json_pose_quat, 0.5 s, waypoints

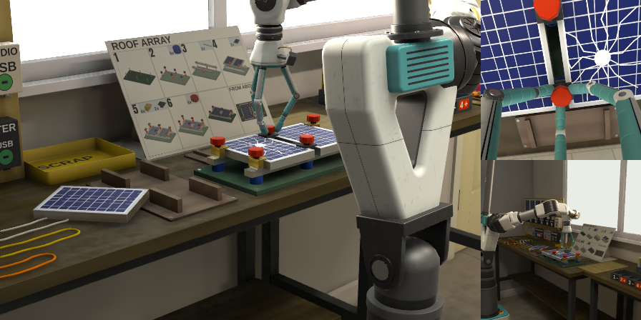R 584 -267 69, 0 0 -100, 62 79 0, 24, tips 0 -18 199, 16 10 199, -17 9 199. Base. Camera -681 981 525, 71 -65 -29, -68 -74 0
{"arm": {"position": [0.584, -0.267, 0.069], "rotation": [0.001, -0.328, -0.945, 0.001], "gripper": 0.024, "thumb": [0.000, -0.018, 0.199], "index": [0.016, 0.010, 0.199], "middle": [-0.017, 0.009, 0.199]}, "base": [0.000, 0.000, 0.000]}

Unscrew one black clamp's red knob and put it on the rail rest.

{"arm": {"position": [0.583, -0.266, 0.070], "rotation": [0.002, 0.162, -0.987, 0.000], "gripper": 0.009, "thumb": [0.000, 0.008, 0.189], "index": [-0.015, -0.010, 0.184], "middle": [0.017, -0.007, 0.184]}}
